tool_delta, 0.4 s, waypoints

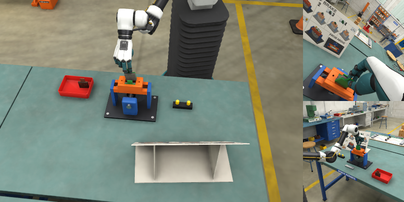R -99 841 822, 2 100 -7, -11 -6 -99, 0, tips 16 38 124, 25 52 125, 6 53 125, -10 43 56, -22 42 51. Base. Camera 1946, 0 79 61, 100 0 0

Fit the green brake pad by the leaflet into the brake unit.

R501498504500488499500t503519493i496488495m499492496r500499500l501500500 B500500500
